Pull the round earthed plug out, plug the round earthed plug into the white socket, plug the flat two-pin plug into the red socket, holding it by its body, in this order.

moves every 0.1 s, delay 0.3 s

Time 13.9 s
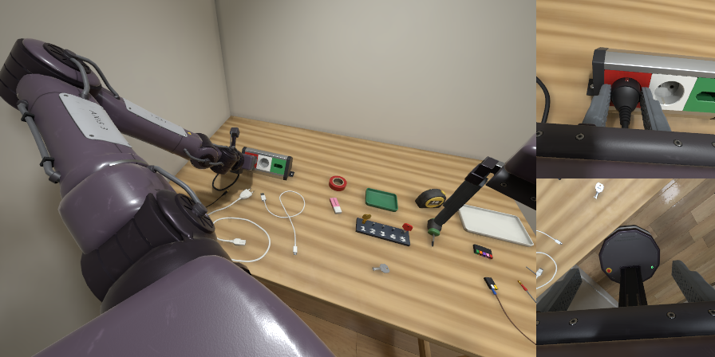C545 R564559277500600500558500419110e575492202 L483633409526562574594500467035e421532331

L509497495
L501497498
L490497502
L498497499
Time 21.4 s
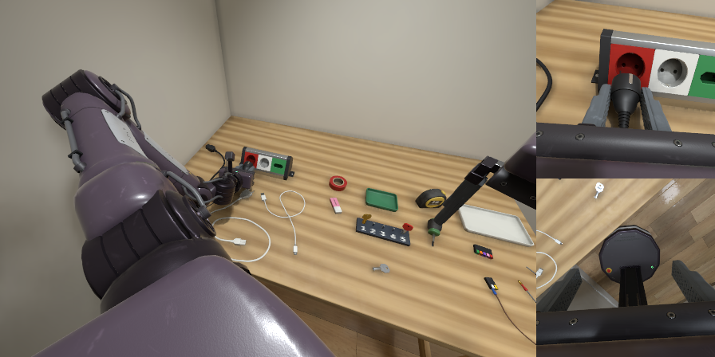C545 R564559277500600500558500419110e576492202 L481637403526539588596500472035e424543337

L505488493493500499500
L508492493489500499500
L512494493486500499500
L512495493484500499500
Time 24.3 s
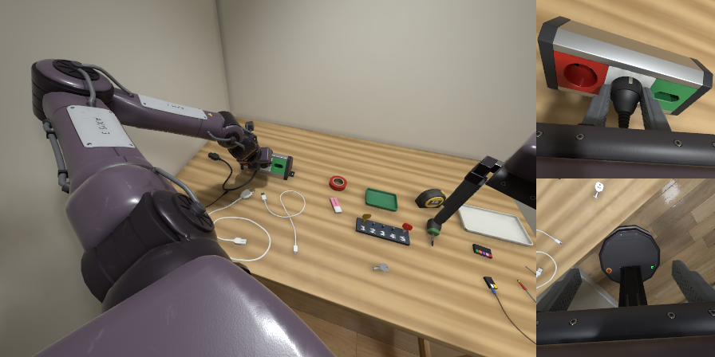C545 R564559278500600500558500419110e576492204 L497634405528579555596482478035e423538335

L500501501
L499499498500499500510
L499499498500499500505
hold
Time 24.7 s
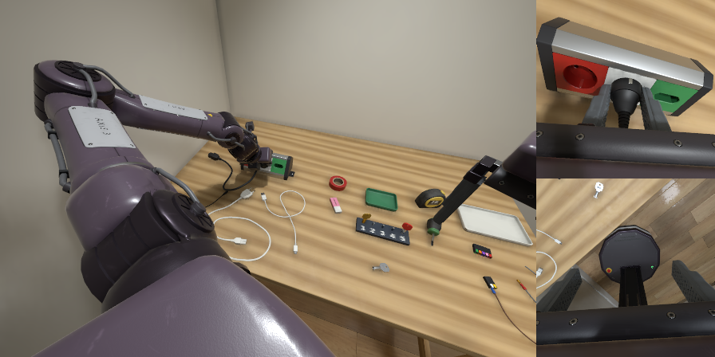C545 R564559278500600500558500419110e576493204 L497634405528579555596482478036e423538335

hold
L501499498501500500500
L499497496503501501500
L498496494507502503500
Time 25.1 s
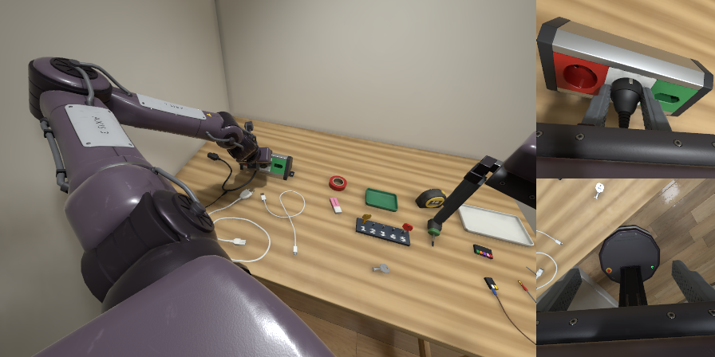C545 R564559277500600500558500419110e576492202 L496634404528579555596481479046e422537334

L497494491511503504500
L496492489513504504500
L496492488513505504500
L496493489513504504500
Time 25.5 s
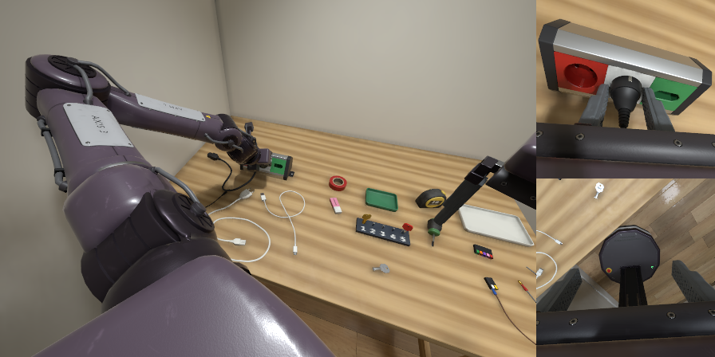C545 R563559277500600500558500419110e576492202 L496633402527575560596486475041e422534332

L497494492510503503500
L498496495506502502500
L499498496503501501500
hold
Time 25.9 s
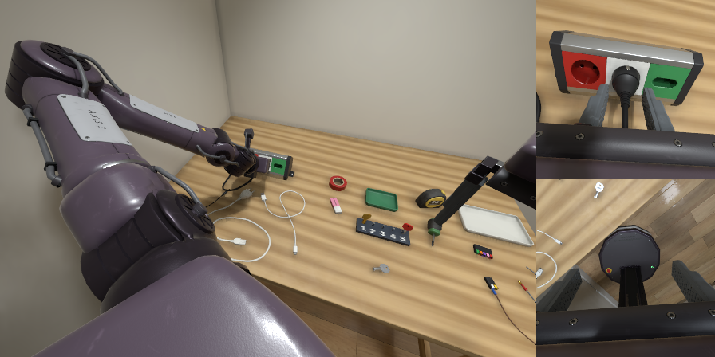C545 R564559277500600500558500419110e576492202 L494630398527564572594497467041e422530331

hold
L500498499501500500475
hold
hold
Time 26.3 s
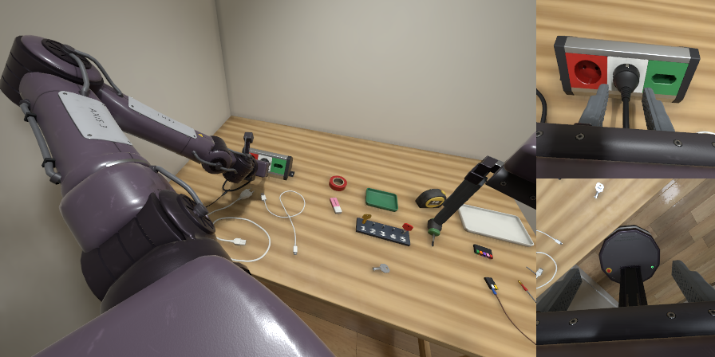C545 R564559277500600500558500419110e576492202 L494630397527562574594500466041e422530331

hold
hold
hold
hold
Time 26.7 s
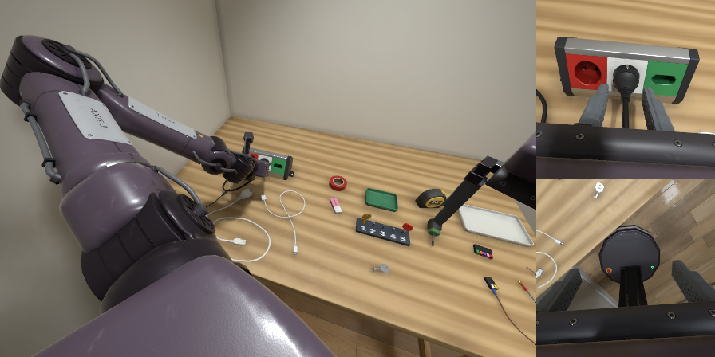C545 R564559277500600500558500419110e576492202 L494629397527561574594500466039e422530331

hold
L500500500
L501501503
L502503506
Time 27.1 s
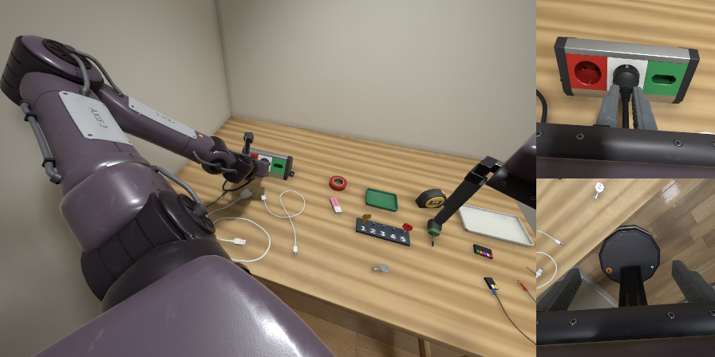C545 R564559277500600500558500419110e576492202 L494629397527561574594500466016e422530331

L503504507
L503505509
L504507512
L504508515
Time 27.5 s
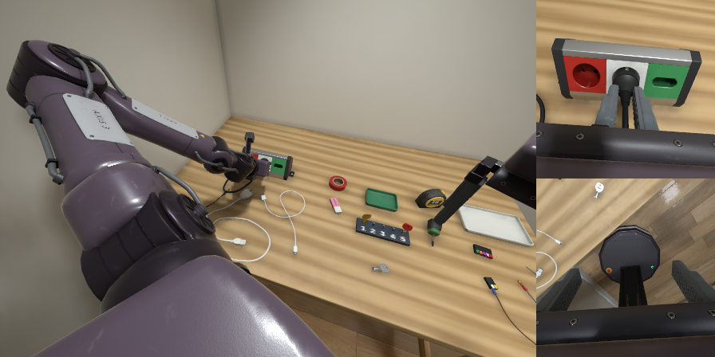C545 R564559277500600500558500419110e576492203 L495630400527561574594500466017e423532333

L505510517
L505511518
L505510517
hold
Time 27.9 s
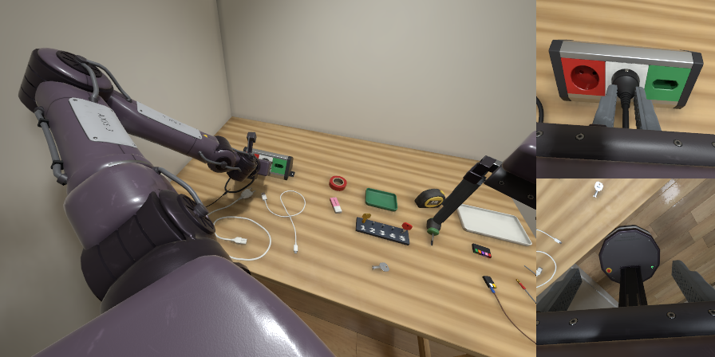C545 R564559278500600500558500419110e576493205 L496631403527561574594500466021e424535336

hold
L505509516500500499492
L506509517
L505509518
hold
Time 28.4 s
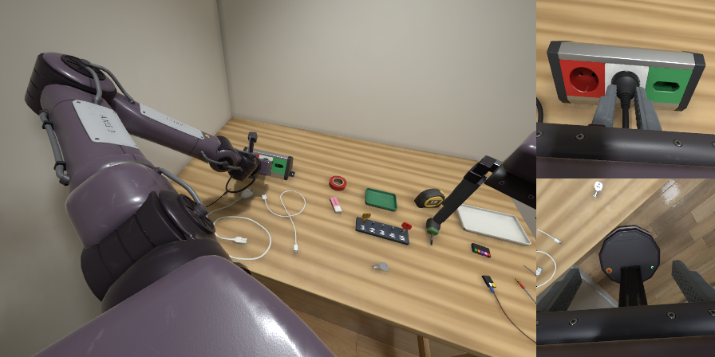C545 R564559278500600500558500419110e576493206 L497632404527561574594500466022e424536337

L505509518
hold
hold
hold
L506510518
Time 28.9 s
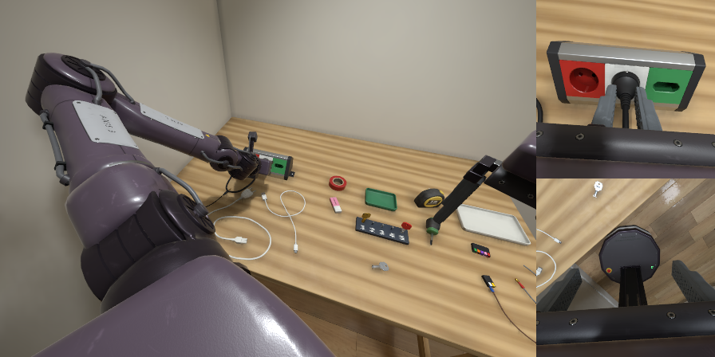C545 R564559278500600500558500419110e577493207 L497632405527561574594500466022e424536337

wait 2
L504506512
L502504507500500499515
L501502503
L501500501500500499524
L500497496e498499498
L495489487501501500500e496491493
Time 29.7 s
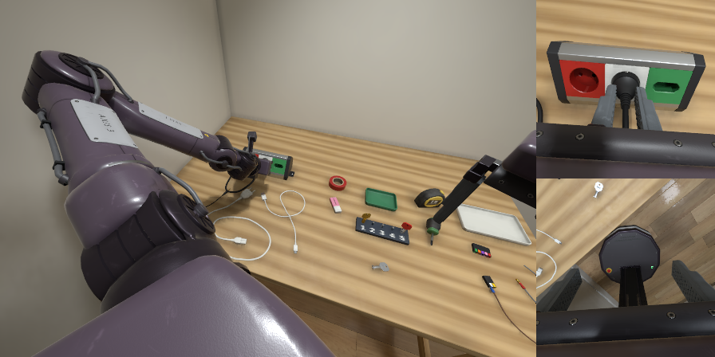C545 R564559278500600500558500419110e576492204 L496631402526562574594500466022e423534334

L494482484502503500500
L495479484502505499500
L491480479502509498500
L486483472503513498500
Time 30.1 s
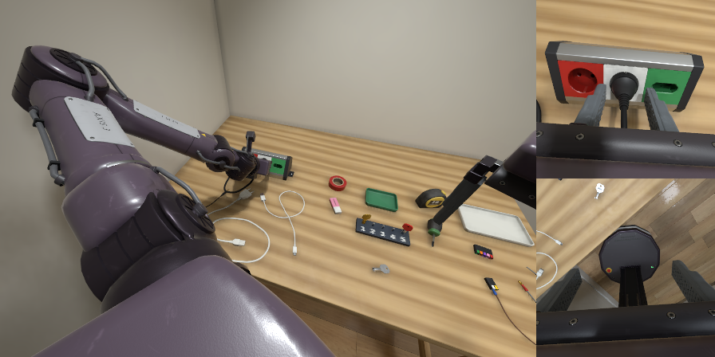C546 R563558277500600500558500419110e575492202 L494629399527561574594500465046e421530330

L481490464504514498500
L476496458504514497500
L472499455504514497500
L472501455504513498500e499496496
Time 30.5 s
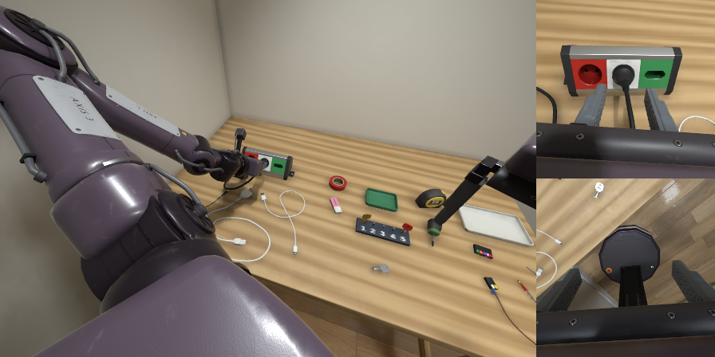C545 R564559277500600500558500419110e576492202 L490621389540558571587499451046e421516322

L475509459504512498500e496509504
L480518467503511498500e495522513
L490531483502508499500
L500537500501504499500
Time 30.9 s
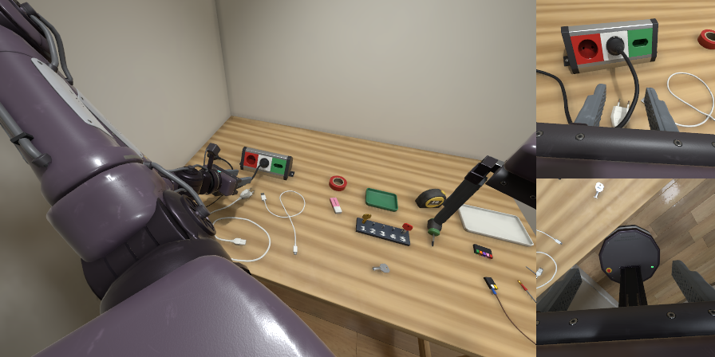C545 R564559277500600500558500419110e576493203 L478622370556552565576500435046e421514320

L509528514
L513513523
L513504522
L510499518
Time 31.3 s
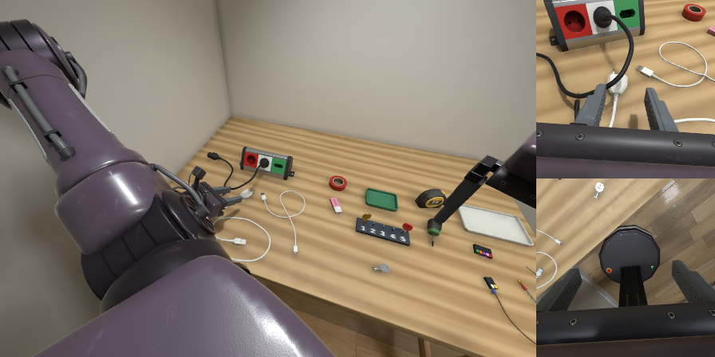C545 R564559277500600500558500419110e576492203 L475635366563550560569500428046e420528328

L505498509
hold
L500499500
hold
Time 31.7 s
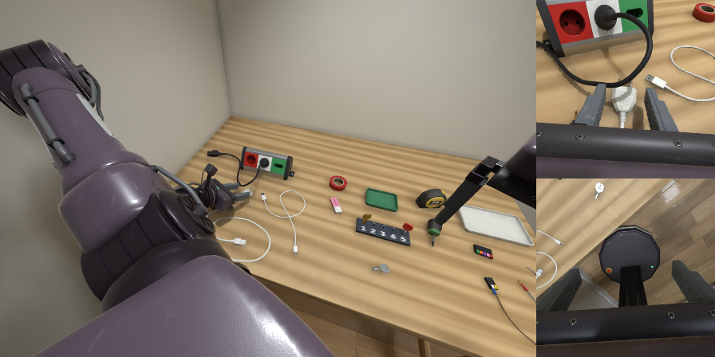C545 R564559277500600500558500419110e576492202 L480637375563549560569500428046e420530329

L501500499
L502506498500501500500
L503511498500502500500
L502511499
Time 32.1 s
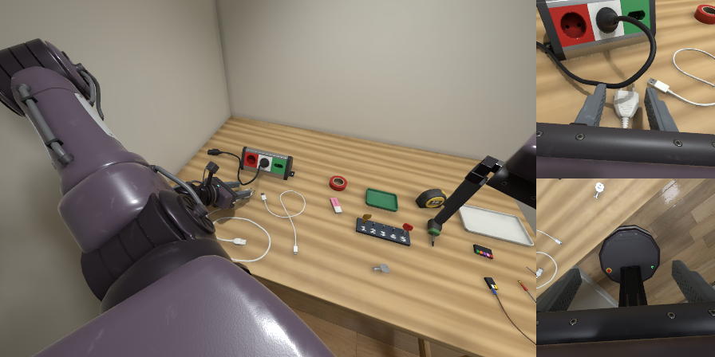C545 R564559277500600500558500419110e576492203 L480637376562550560569500428046e420530329

L500508499
L499507499
L500506498
hold
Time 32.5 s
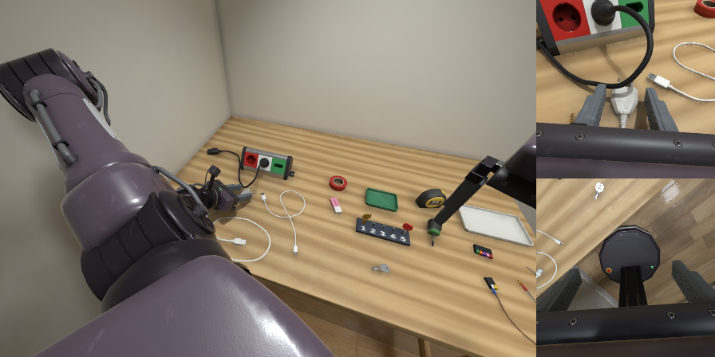C545 R564559277500600500558500419110e576492202 L481641375564550559568500427046e420534331

L500500499
L500500499
hold
hold
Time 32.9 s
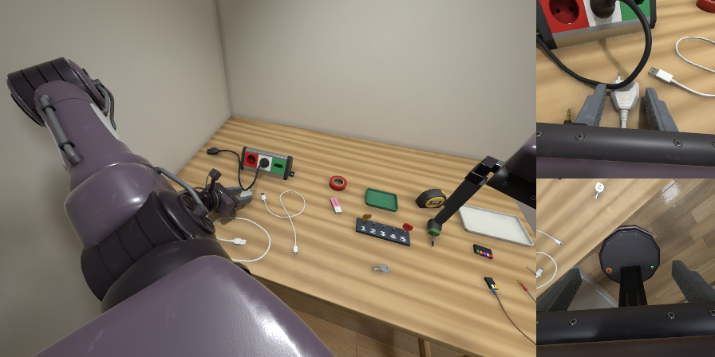C545 R564559277500600500558500419110e576492203 L481643375563550559568500427046e420536332

hold
L500499499500500500460
L500499499500500500460
L500499499500500500460
hold
L500499499501500500460
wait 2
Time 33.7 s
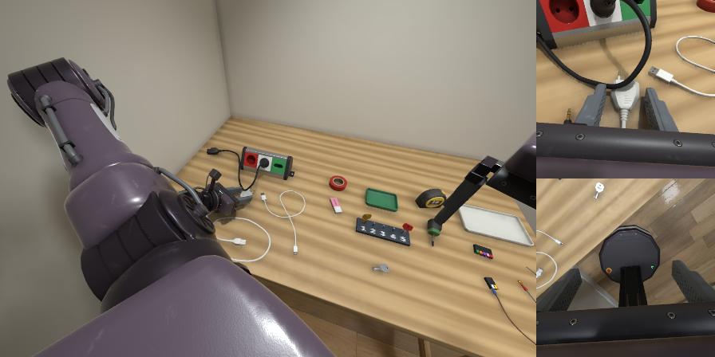C545 R564559277500600500558500419110e576492203 L481643375563550559568500427036e420536332

hold
hold
hold
hold
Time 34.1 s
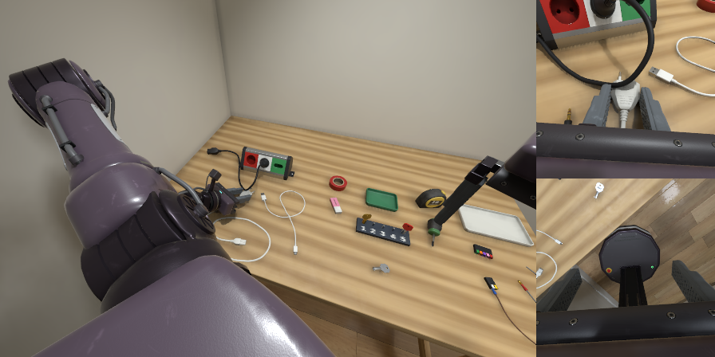C545 R564559277500600500558500419110e576492203 L481643375563549560568500427034e420537332

hold
L500495489
L499491477
L499488470500500500500
L499485469
L499478474499500500500
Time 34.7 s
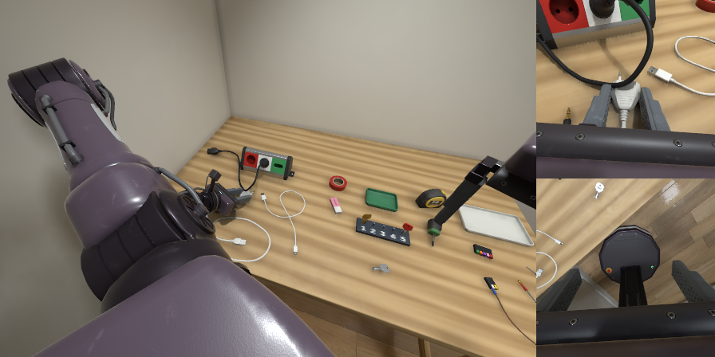C545 R564559277500600500558500419110e576492202 L480642372563550559568500427034e420535331

L499470483498499501500
L499461494497497502500e502452472
L500456504495495503500e509443464
L501468516492492505500e517448468
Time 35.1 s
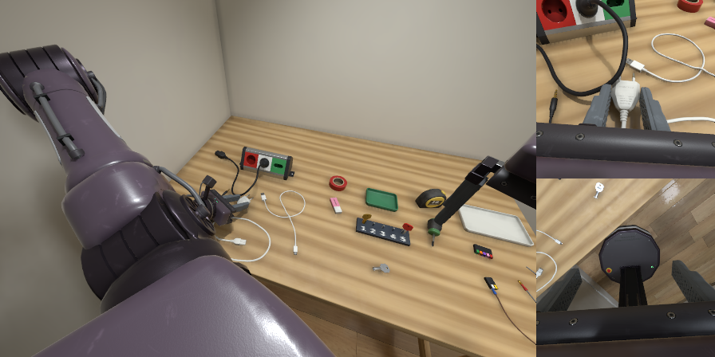C545 R564559277500600500558500419110e576492203 L480634361562551559569500427034e421525327

L501483527489490507500
L500490533488488507500
L499492535489488508500
L499497535489488508500e506495501
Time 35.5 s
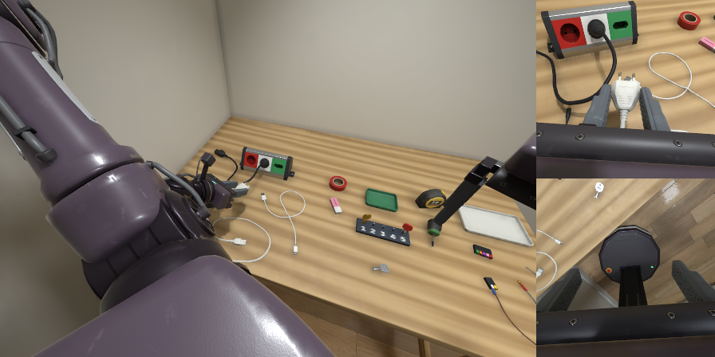C545 R564559277500600500558500419110e576492203 L480619365553560559576498435034e427503314

L499501536489488507500e492511509
L498508536490488507500e492521522
L498516535490489507500e502525532
L499519532492491506500
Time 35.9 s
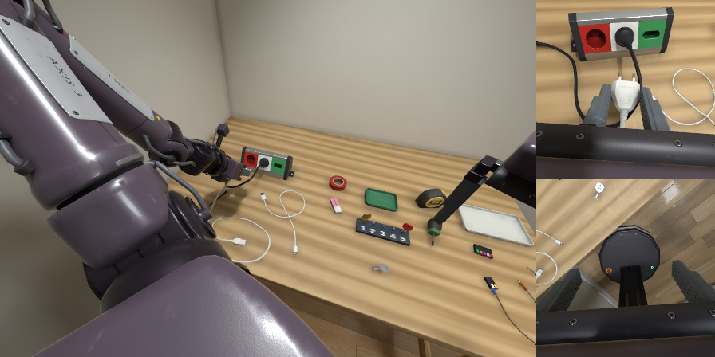C545 R564559277500600500558500419110e575492203 L480618381535576555586497450034e429501314

L500518527494494504500
L502513520497497502500
L503508512499499501500
L501503505
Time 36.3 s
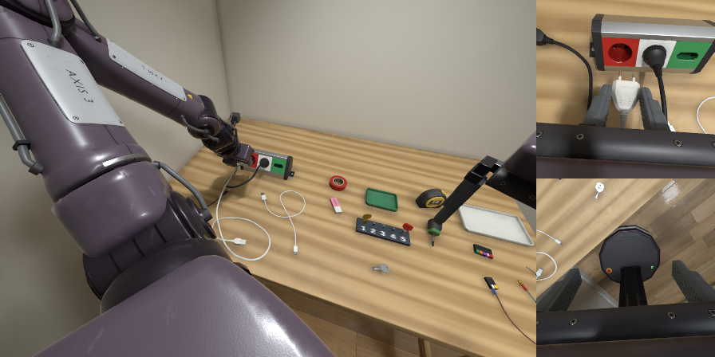C545 R564559277500600500558500419110e576492202 L480625397519585548593500463034e431511326

hold
hold
hold
L502501504501498500500
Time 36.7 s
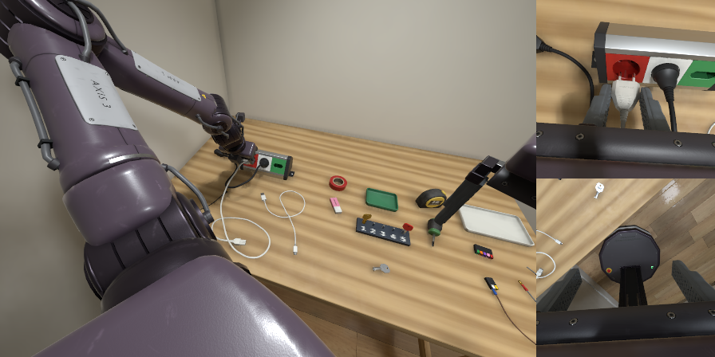C545 R564558277500600500558500419110e576492202 L481628402517587547594500465034e432515330

L504504509501497501500
L503505509
L502504507
L502503505501499500500
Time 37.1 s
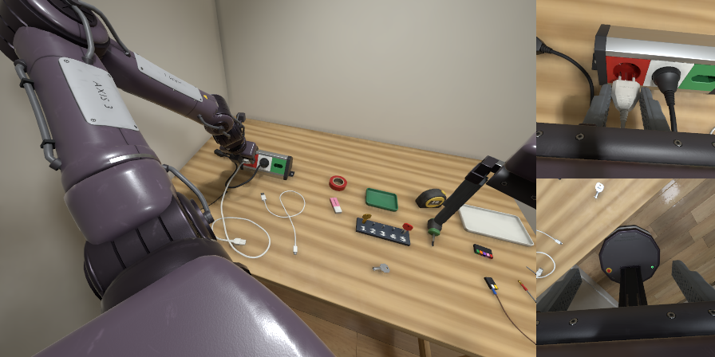C545 R564559277500600500558500419110e576492202 L482629405516586548595501467034e432517332

L502501504
L502501503500500500500
L502502504
L502502505
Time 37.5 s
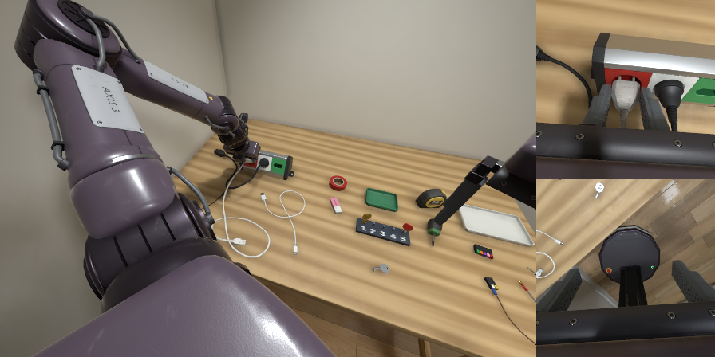C545 R564559277500600500558500419110e576492202 L483631408515586549595502469034e433520334

L502503505
L501502504
hold
hold
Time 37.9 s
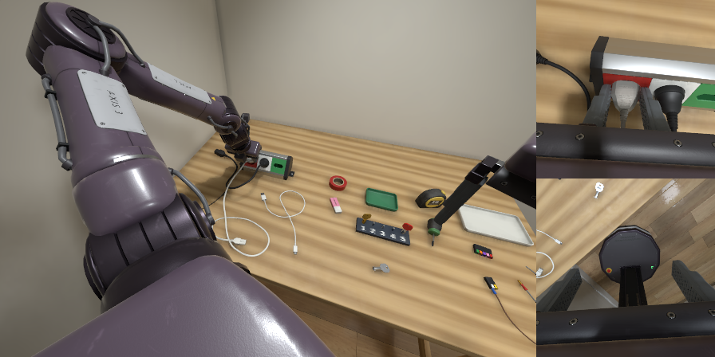C545 R564559277500600500558500419110e576492203 L484632410515587548595502468034e433522336

L500500500
L500499499501500500510
L500498498500500500505
hold
